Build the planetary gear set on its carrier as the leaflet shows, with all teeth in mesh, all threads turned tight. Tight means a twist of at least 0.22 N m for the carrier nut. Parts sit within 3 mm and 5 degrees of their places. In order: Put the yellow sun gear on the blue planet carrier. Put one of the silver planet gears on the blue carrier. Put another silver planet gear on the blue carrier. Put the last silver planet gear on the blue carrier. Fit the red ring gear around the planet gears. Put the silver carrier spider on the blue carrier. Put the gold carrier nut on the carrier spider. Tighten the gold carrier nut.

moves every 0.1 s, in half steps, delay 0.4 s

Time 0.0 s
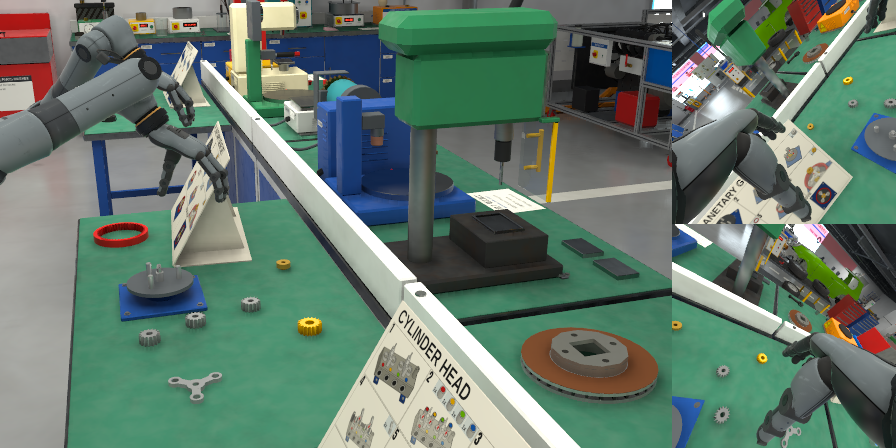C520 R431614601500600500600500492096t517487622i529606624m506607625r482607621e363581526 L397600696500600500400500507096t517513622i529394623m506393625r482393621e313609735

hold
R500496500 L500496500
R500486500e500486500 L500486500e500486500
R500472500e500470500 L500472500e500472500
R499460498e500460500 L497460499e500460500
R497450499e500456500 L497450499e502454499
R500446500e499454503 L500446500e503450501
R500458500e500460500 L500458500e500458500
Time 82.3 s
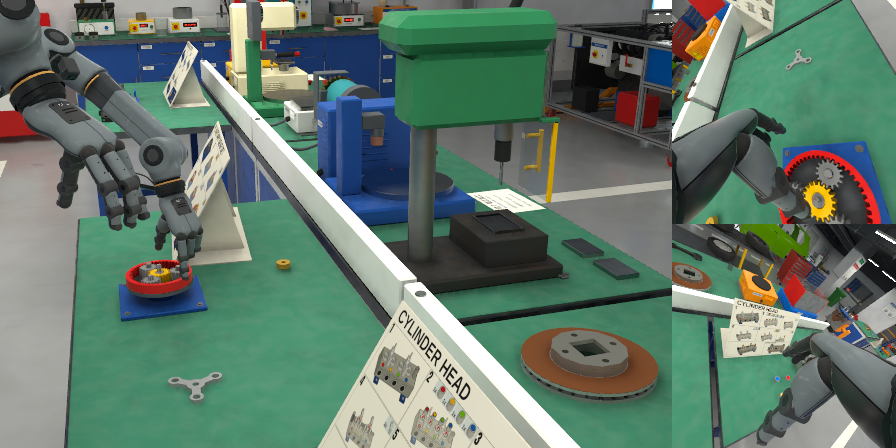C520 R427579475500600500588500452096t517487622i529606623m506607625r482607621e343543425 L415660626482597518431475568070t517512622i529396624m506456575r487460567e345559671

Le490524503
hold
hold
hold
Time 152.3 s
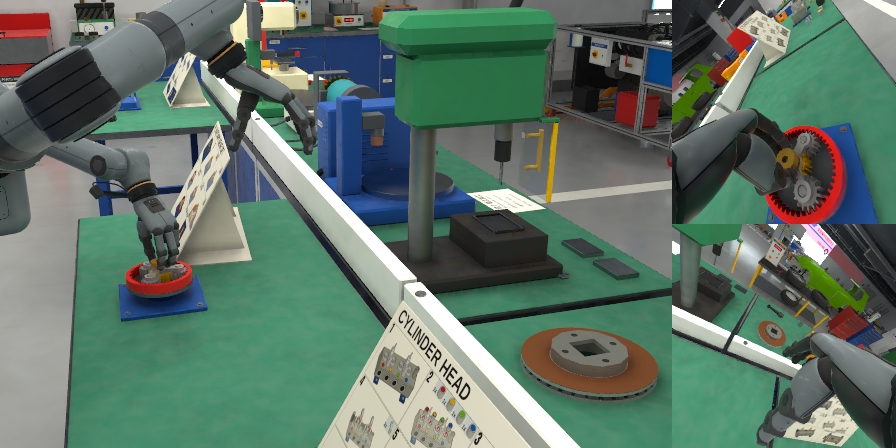C520 R474579553500600500600500502096t517487622i529606623m506607625r482607621e426543467 L402665637502600501435501576026t517475623i525432625m506433624r487460562e305593679

L501498497498448501500t500502500i500499500m500498500
L496500500497402502500t500501500i500498500m500497501
L495500503497392502500t500502500i500497500m500496500
L497500502498394501500e418490488
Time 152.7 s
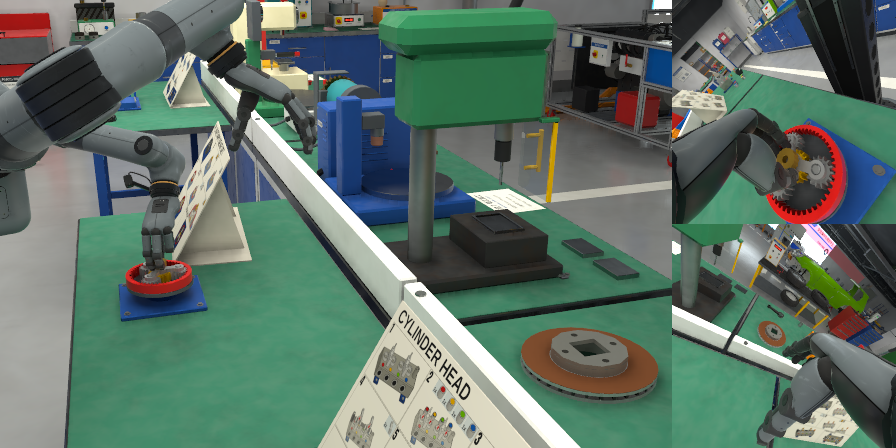C520 R474579554500600500600500502096t517487622i529606623m506607625r482607621e426543467 L402665637503600499509500600028t517476623i526431625m506432624r487460560e323597680

L501500497498402501500i500498500e422520474
L501498495497406499500m500499500
L500498496497406499500r500500501
L499498498499402498500m500499500r500500503e447600422
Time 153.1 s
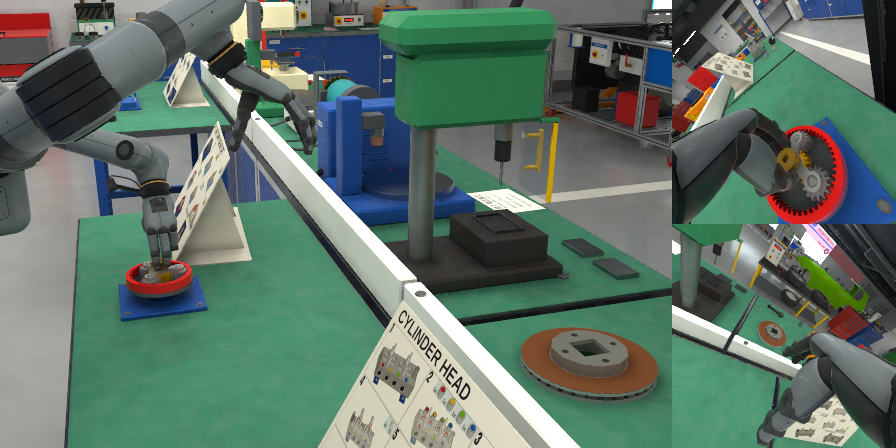C520 R474579553500600500600500502096t517487622i529606623m506607625r482607621e426543467 L402665638502600500453501588033t517478624i526429625m506430624r487460562e309594680

L501500502499396498500r500500504
L502500503500390500500t500496500i500504500m500503501r500500504
L502498503500388500500t500495500i500505500
L501498502500402500500t500495500m500504500
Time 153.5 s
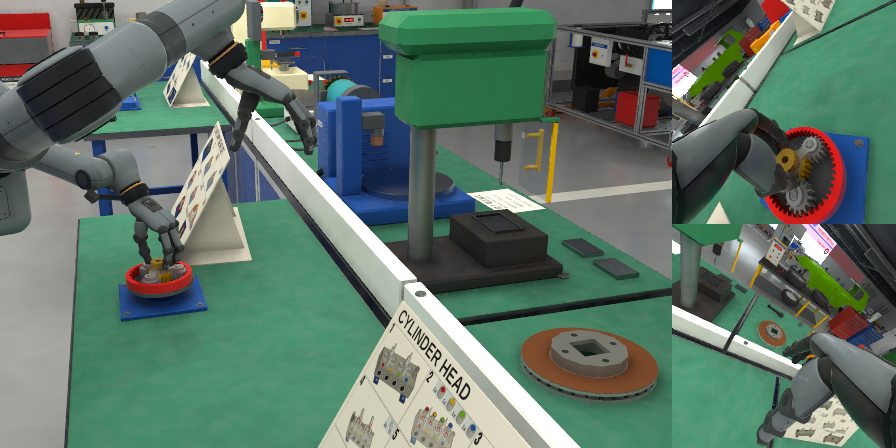C520 R474579553500600500600500502096t517487622i529606623m506607625r482607621e426543467 L402665638500600499409501542036t517480624i526427625m506428624r487460562e295602672

L500498500501444502500t500499500i500501500m500501500e528542449
L498500501503482501500t501493498i500502499m500503498r500500499
Lt501487497i500506499m500505498r500500497
L499500503500498500500t502483496i499507498m500507498
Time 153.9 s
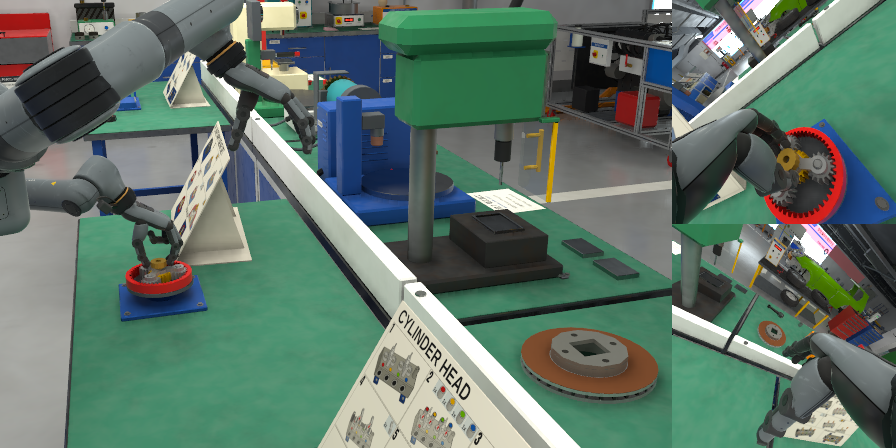C520 R474579553500600500600500502096t517487622i529606623m506607625r482607621e426544467 L402665638502600498410500456032t517477624i526430625m506429625r487460567e292627650

Li499508498r500500497
L501500502t501484496i499509498m500506498r500500497
L501500502500514500500r500500497
L501500502502556499500r500500497
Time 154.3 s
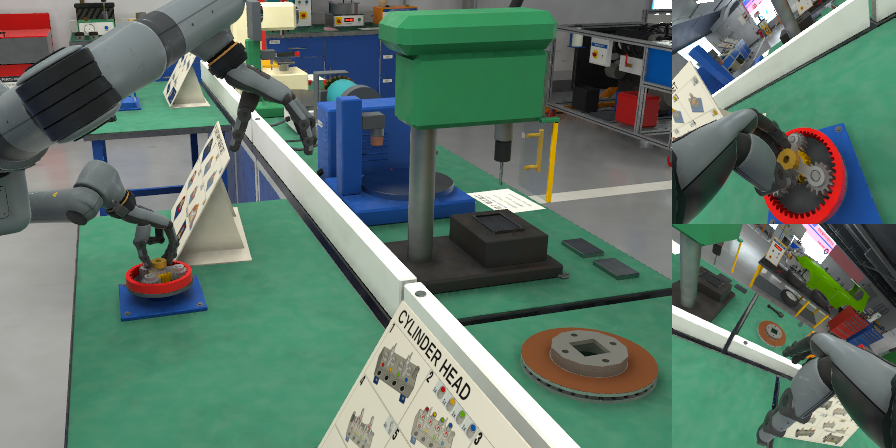C520 R474579553500600500600500502096t517487622i529606623m506607625r482607621e426543467 L402665638502600499424501435028t517475623i526431624m506432623r487460566e295632643

L501500502502592499500t502483496r500500497
L500500500502608499500
L499502498501610497500r500499497
L501502497501604497500
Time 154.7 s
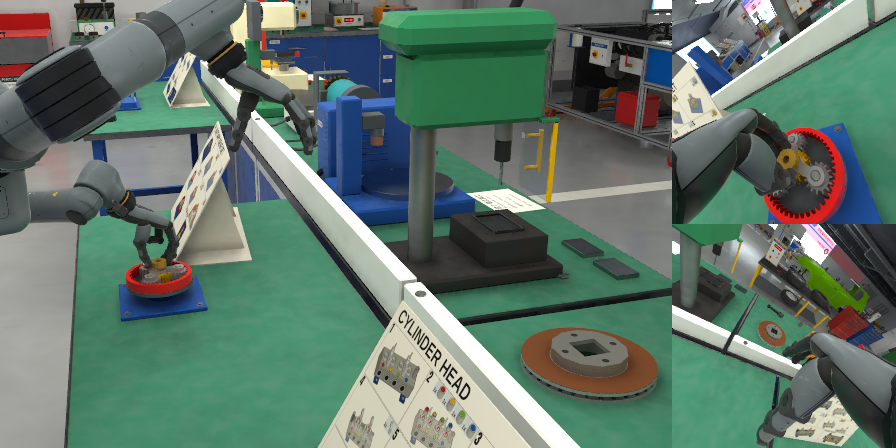C520 R474579553500600500600500502096t517487622i529606623m506607625r482607621e426543467 L402665638502600499422500438026t516475623i525432624m506434623r487460562e295631644

L500500500500596500500
L500500500500592500500t502484496r500499499
L501502502500590500500
L503502501501594497500e571490521
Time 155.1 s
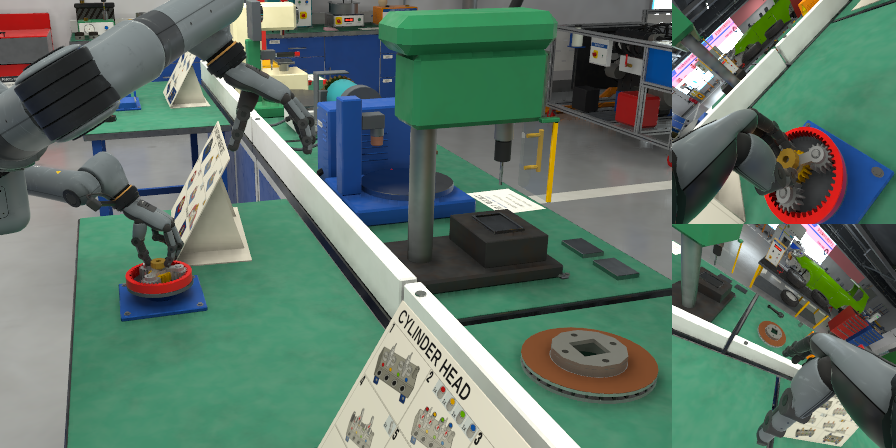C520 R474579554500600500600500502096t517487622i529606623m506607625r482607621e426543467 L402665638501600500400501499026t517474623i525431625m506433623r487460559e291611665

L502500499501604497500
L502500496500610500500t500492498i500505499m500503499
L502500496501612502500t499500500i500501500m500501500
L502500496500562500500t500501500i500499500m500499500
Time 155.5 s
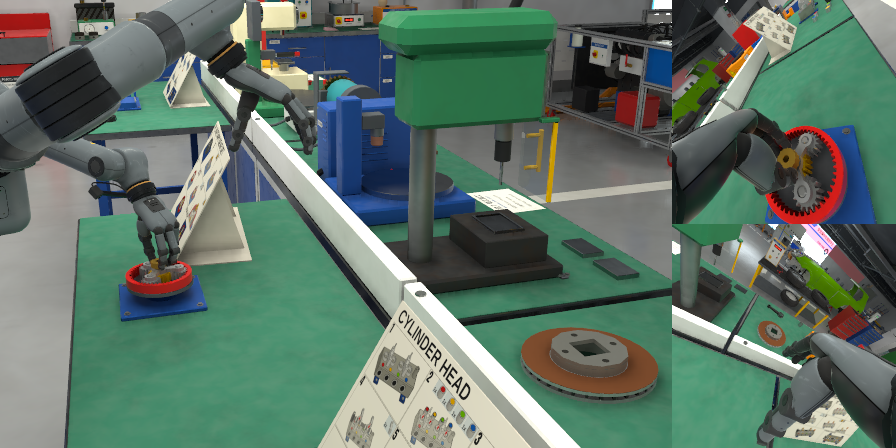C520 R474579553500600500600500502096t517487622i529606623m506607625r482607621e426543467 L402665638502600500431501572026t517474623i526431625m506433623r487458557e304593679

L501500497498472501500t500501500i500498500m500498500
L496500500499410503500t500501500i500498500m500497500
L492500502498394501500t500502500i500497500m500496500
L494500501496394500500t500503500
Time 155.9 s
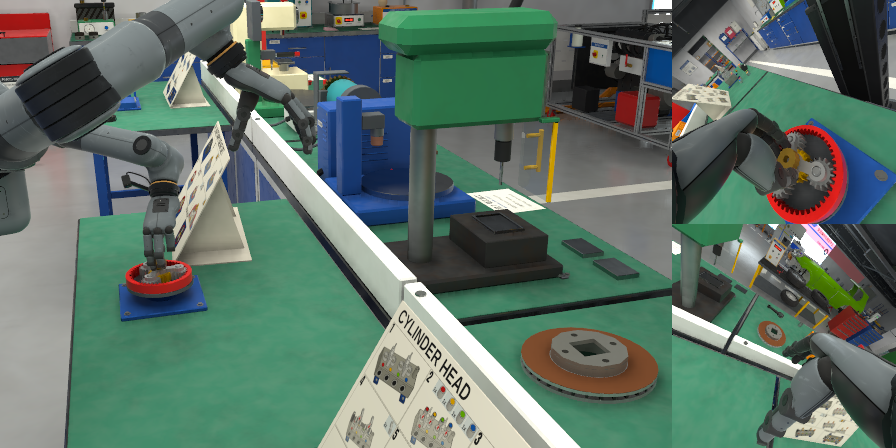C520 R474579554500600500600500502096t517487622i529606623m506607625r482607621e426543467 L403665637503600499504501600027t517475623i526431625m506433624r487458557e322597680

L499500498496400500500e419510478
L501500495498404501500t500501500
L500498493498404501500t500501500r500501502e433566449
L500498496499404498500m500499501r500501505
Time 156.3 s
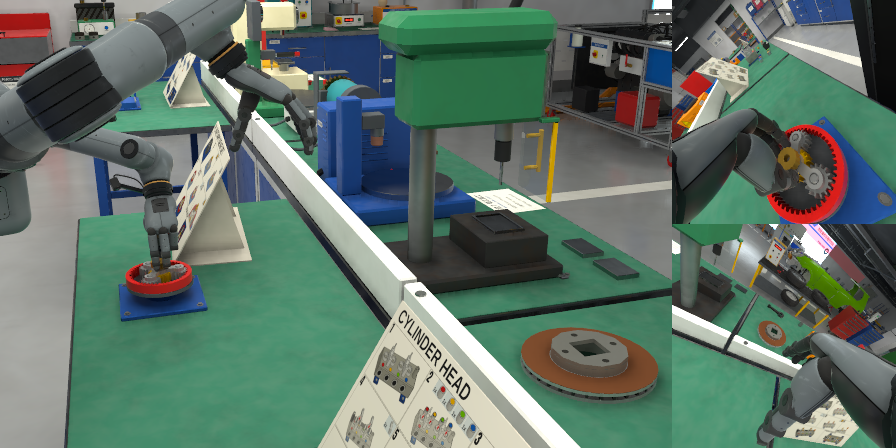C520 R474579553500600500600500502096t517487622i529606623m506607625r482607621e426543467 L403665638502600500468501595031t517477624i526428625m506431624r487458557e311594680

L498500501499400498500m500498501r500502506
L499498503500392500500t500497500i500503500m500501501r500501508
L501500502500388500500t500495500i499505500m500505500
L501500502500398500500t500495500i499505500
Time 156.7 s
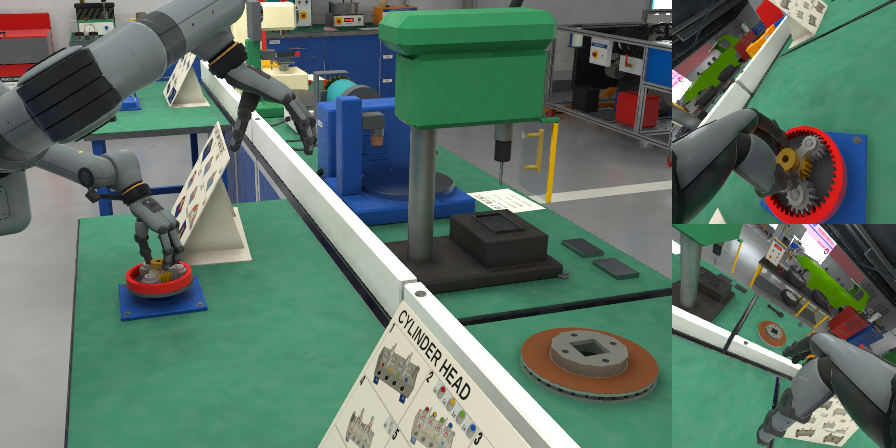C520 R474579553500600500600500502096t517487622i529606623m506607625r482607621e426543467 L403665638500600499408501539036t517480624i526427625m506429624r487458557e296601673

L502500499501472502500t500496500i500505500m500505500
L501500497503558501500t501495499i500502499m500501499e484448559
L500500500503600498500t501489497i500505498m500503498r500500497
L498500501501610497500t501483495i500507498m500506497
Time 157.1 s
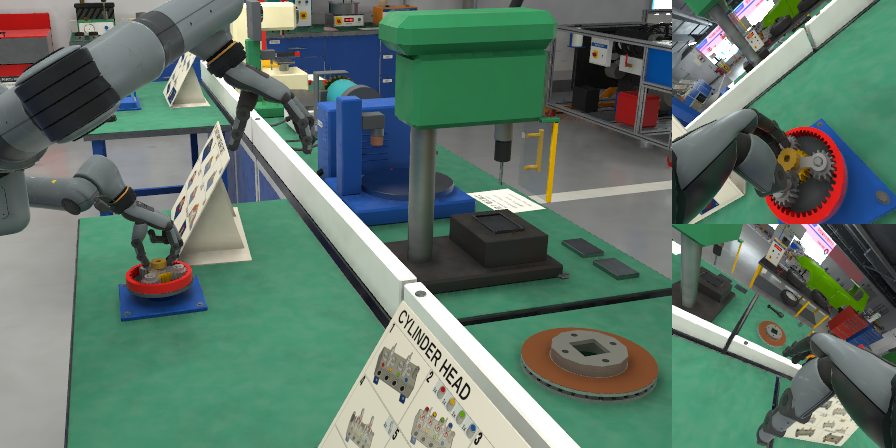C520 R474579553500600500600500502096t517487622i529606623m506607625r482607621e426544467 L402665638502600498408501461032t517478624i526429625m506429625r487460565e291625651

L500500500501606497500t500484496r500500497
L502498499502598499500i499509499m500508498r500500497
L503498501502594499500i499509498r500500497e559408567
L502498503500590500500
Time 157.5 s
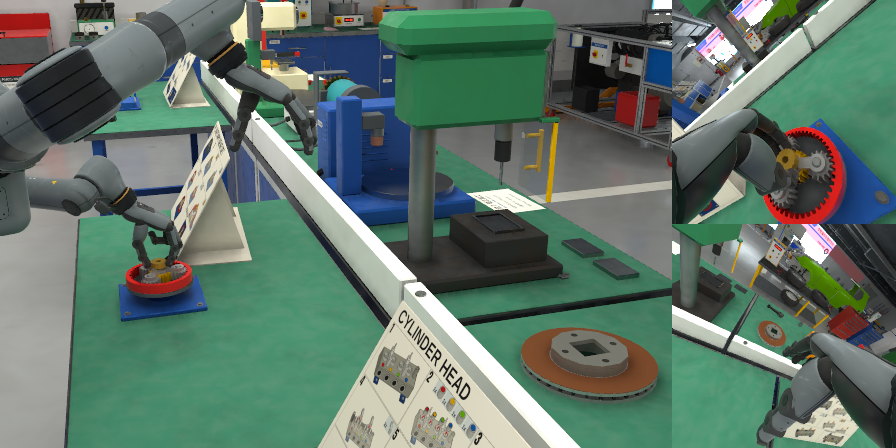C520 R474579553500600500600500502096t517487622i529606623m506607625r482607621e426543467 L402665638501600499402501482027t518476623i525432624m506432624r487460566e290619657

L502500503500592500500i499507498m500506498r500500497
L503500501501602497500
L504498500501608497500t500490498i500505499m500504499
L505498497500610500500t500498500i500501500m500501500r500500501
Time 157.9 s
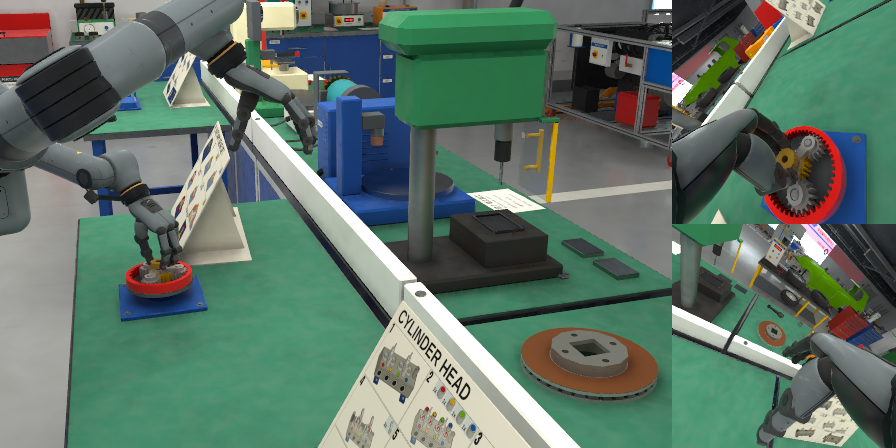C520 R474579553500600500600500502096t517487622i529606623m506607625r482607621e426543467 L402665637502600500417501555026t517475623i525432625m506433624r487460562e299596676

L505498497501584502500t500501500i500499500m500499500r500500502
L503498498499500503500t500501500i500499500m500499500
L499500498498426501500t499501500i500498500m500498500
L494500501498396501500t500502500i500498500m500497500
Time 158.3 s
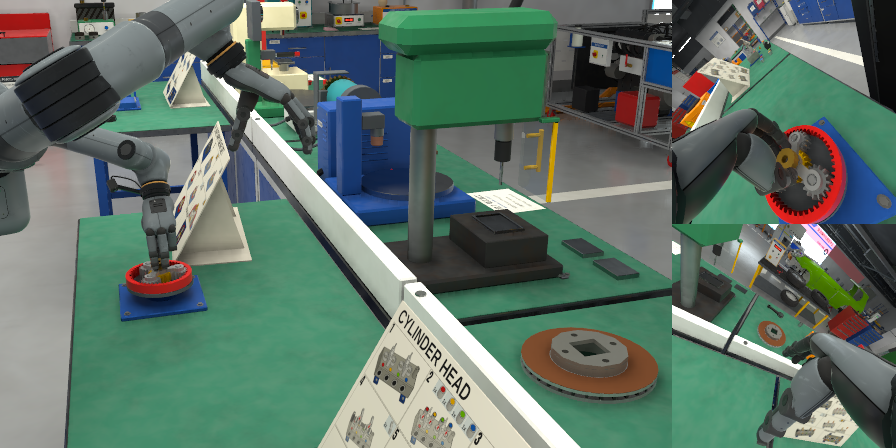C520 R474579553500600500600500502096t517487622i529606623m506607625r482607621e426543467 L402665637503600499477501597026t517474623i525432625m506433624r487460559e315595680

L494500501498394501500t500503500i500497500m500496500
L496500498498398501500e417504482
L500500496497402499500t500501500m500498500e421536465
L501500495497406499500m500499500r500500501
